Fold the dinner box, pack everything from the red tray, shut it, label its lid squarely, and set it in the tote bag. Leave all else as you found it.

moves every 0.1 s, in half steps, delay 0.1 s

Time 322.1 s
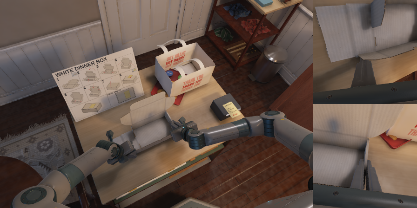C559 R529769381469571564589498545006e633708352 L480774339538591519581458541000e428661265

L510494571
L532496565e536508559
L547496556
L560498537
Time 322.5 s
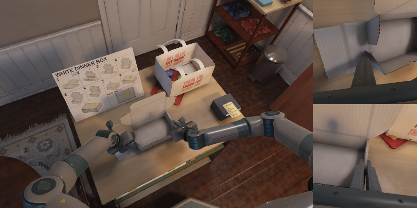C559 R529769381469571564589498545006e633708352 L482774350538591519581458541000e433663274

L568498523
L567498506
L557498495
L543500487
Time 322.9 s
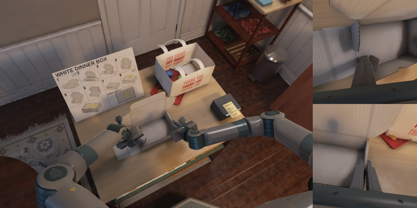C559 R529769381469571564589498545006e633708352 L493774354537591519581458541000e437663280

L531500486e506496510
hold
L505498495
L476498506
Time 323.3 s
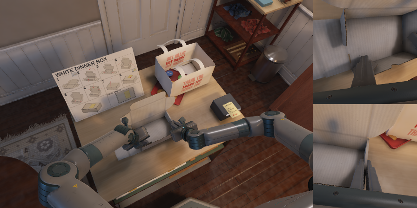C559 R529769381469571564589498545006e633708352 L497774352537591519581458541000e437662281

L448496515
L428496507
L424496490
L434498470
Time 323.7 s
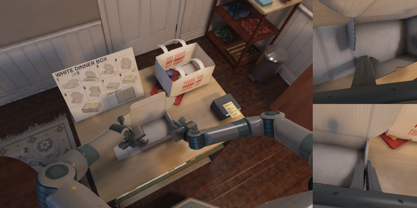C559 R529769381469571564589498545006e633708352 L489774354538591519581458541000e435663277

L444496454e469494452
L444486425503500497500e454486425
L435472396505500491500e440482391
L433462372506500487500e434478360
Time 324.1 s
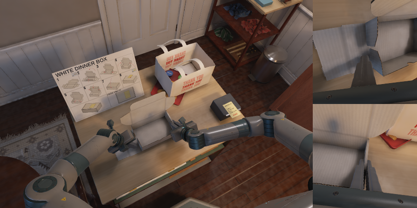C559 R529769381469571564589498545006e633709352 L477772343539590520580456540000e427661264

L438460369506500487500
L459470404
hold
L500494485
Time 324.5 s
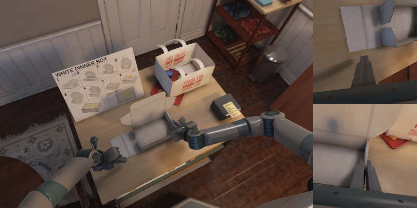C559 R529769381469571564589498545006e633708352 L468767325544587523578450539000e419657244

hold
hold
hold
hold
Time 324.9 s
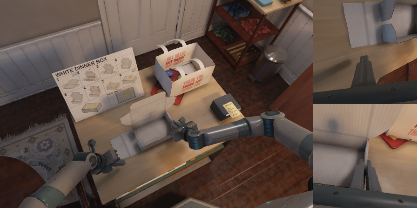C559 R529769381469571564589498545006e633708352 L468767325544587522578451539000e419657244

hold
L501498498
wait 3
R506506502493500512500 L489492495
R510506503486500527500 L477486492
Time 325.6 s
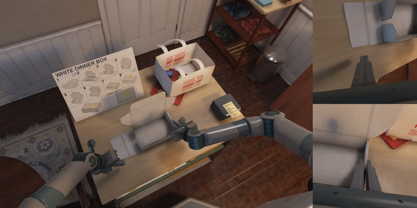C559 R529769381469571564589498545006e634708352 L468767325544587522578451539000e419657244

R514506504482500537500 L479486492
R515506504482500537500e572494493 L490490497
R514508504483500531500
R512508501487500525500 L498498506
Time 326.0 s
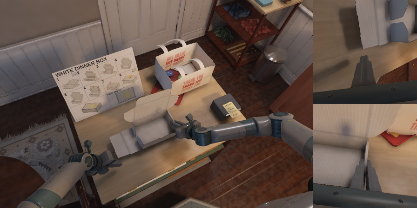C559 R531769382454569556587522544006e646708351 L465765324544587522578451539000e419656242

R508508500491500516500 L483496539
L472486573501500498500
R503506497500500500500 L482454584
R503506497502500494500 L502428571503500495500e506478541
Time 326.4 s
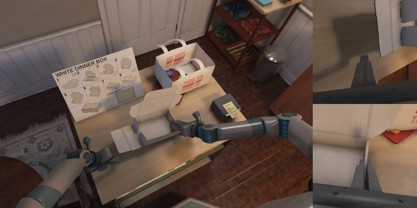C559 R532769383449567553585531543006e650708350 L461763333545586522577450539000e420658247

R501504496506500487500 L511436551506500493500
R497504495510500480500 L509468536506500491500
R496504493513500475500 L506496531505500491500
R494504492514500473500 L504508532505500491500
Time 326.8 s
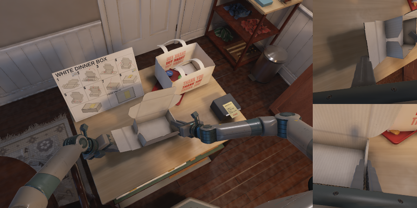C559 R531769382453569556587523544006e645708350 L462755340548584525575446538000e421656250

R494504492514500473500e442502509 L508512533504500493500
R494504492512500472500 L513514530503500497509
R496504493511500476500 L517510523
R497504495509498482500 L518504517500500500520
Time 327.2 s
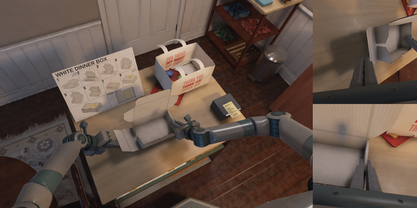C559 R530769382466571562589503545006e636708352 L464758346552582526573442536008e423660254

R499504496506498487500 L527494514
L535486516500500500518
L544482520
L550484522500500500508
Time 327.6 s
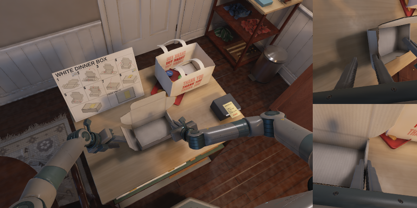C559 R529769382470571564589498545007e633708352 L467757348552582526573442536046e424660257

L557490526e514494539
L561496527
L559504526
L551510524
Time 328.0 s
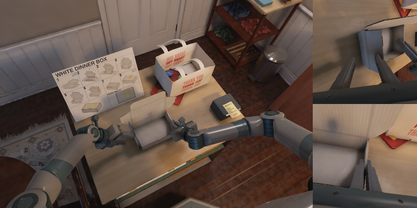C559 R529769382470571564589497545007e633708352 L478756353552582526573442537054e426659263

L542516520
L537518516
L537516516499500504500
L537514516497498510500
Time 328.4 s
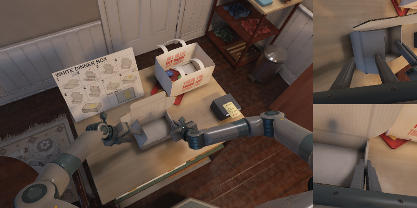C559 R529769382470571564589497545007e633708352 L484759356551582525573443537054e429661268

L532516513500496516500e519472551
L518520509502494523500e518460550
L507522504505490528500e518450550
L503520503508488531496
